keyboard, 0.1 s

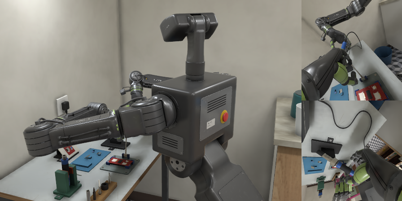R -101 528 1402, -37 31 -87, 59 80 4, 65, tips 15 7 124, 21 87 126, 4 87 125, -12 87 122, -28 90 109. L -114 552 1266, 22 95 20, -35 27 -90, 24, tips 16 -20 107, 16 -74 108, 6 -44 74, -10 -40 66, -21 -39 59. Base. Camera 657, 0 30 95, 100 1 0

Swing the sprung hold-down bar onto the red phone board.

L> a5 f2 s16 i1 x8 index 0 1 0 middle 0 0 -1 ring 0 0 -1 little 0 0 -1
